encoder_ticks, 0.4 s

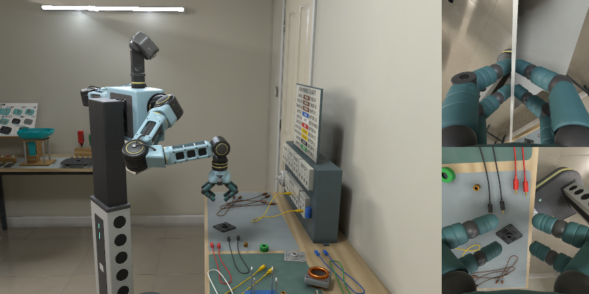R joints -58 20 62 130 -118 97 11, 138 -491 194, 5 7 -100, -81 59 0, 32, tips 19 -24 109, 19 24 109, -19 24 109, -19 -23 109. L joints 93 111 -84 113 -87 113 2, 243 516 362, -25 0 -97, 97 0 -25, 0, tips 18 4 129, 19 -8 129, -19 -9 130, -19 3 129. Torso joints 842. Base. Camera -726 -1644 713, 59 78 -21, 80 -60 1
1393,2273,2757,3522,705,3155,2176,32,19,-24,109,19,24,109,-19,24,109,-19,-23,109,3108,3307,1087,3333,1058,3331,2074,0,18,4,129,19,-8,129,-19,-9,130,-19,3,129,842,0,0,2048

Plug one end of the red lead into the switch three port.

1395,2277,2753,3525,702,3157,2183,31,19,-24,109,19,24,109,-19,23,109,-19,-23,109,3107,3300,1086,3325,1056,3331,2073,0,18,-13,119,19,26,100,-18,29,98,-18,-29,105,842,-22,-19,2047
